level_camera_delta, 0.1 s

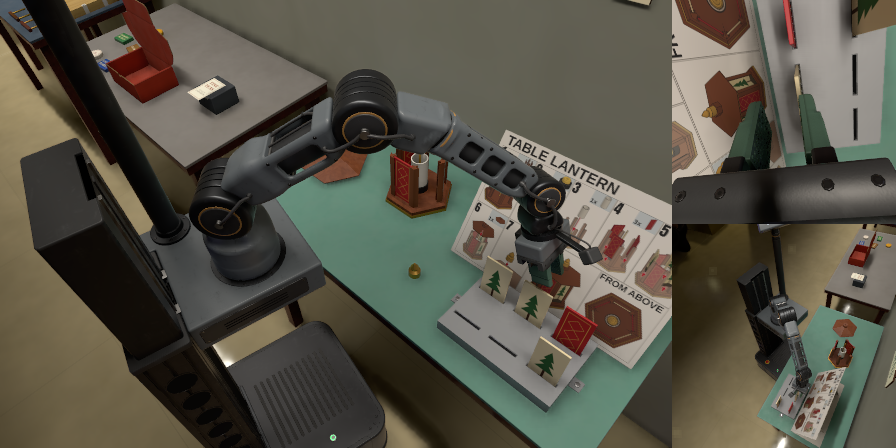R 323 794 546, 22 94 -25, -73 -1 -68, 28. Base. Camera 1754, -8 74 66, 99 11 0

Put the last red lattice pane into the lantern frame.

R529504456500500500500 B500500500
